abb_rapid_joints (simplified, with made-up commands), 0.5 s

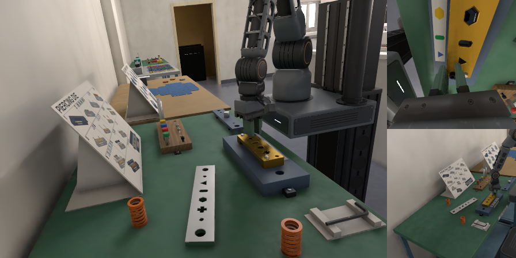R joints -37 18 138 0 24 111, 299 180 77, 0 0 -100, 96 28 0, 17. Torso joints 569. Base. Camera 592 870 371, -14 -93 -34, -98 19 -11
MoveAbsJ [-37.1,18.2,138.3,-0.1,23.6,111.1], v10, fine, tool0;
g_MoveTo 17.4;
Set_torso [569.2];
Set_base [0.0,0.0,0.0];

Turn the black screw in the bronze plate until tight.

MoveAbsJ [-36.6,17.0,140.4,-0.3,22.5,42.9], v30, fine, tool0;
